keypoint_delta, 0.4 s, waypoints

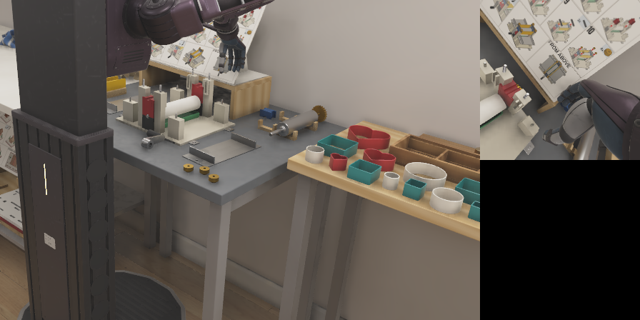R -6 419 1617, -5 99 -9, 41 10 91, 55, tips 13 6 104, 18 73 105, 3 73 105, -11 73 102, -23 74 92. Base. Camera 1415, 3 40 91, 100 -8 0

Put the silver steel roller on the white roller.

R576523487543503495475498518t500500500i500500500m500500500r500500500l500501500 B500500500
